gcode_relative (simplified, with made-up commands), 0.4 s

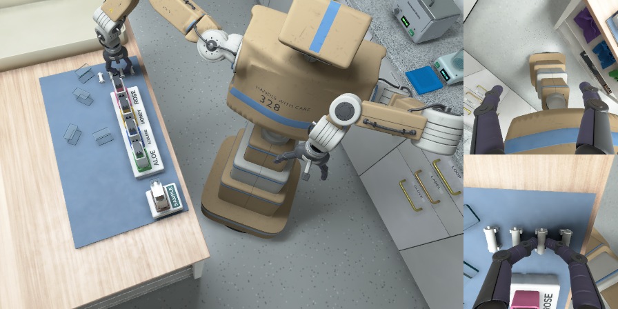R -5 -685 33, 0 0 -100, -64 76 0, 8, tips 0 -12 146, 0 13 146. L 270 84 310, 0 0 -100, 0 -100 0, 126, tips 0 75 146, 0 -74 147. Base. Camera 725 -77 1269, -40 -4 -91, -32 94 10

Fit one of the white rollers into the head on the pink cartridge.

T1 G91 G1 X1.2 Y2.3 Z16.9 A0.0 B0.0 C0.0 S0.0
T1 M100 (thumb) 0.0 3.9 -1.1
T1 M100 (index) 0.0 -4.5 -2.3
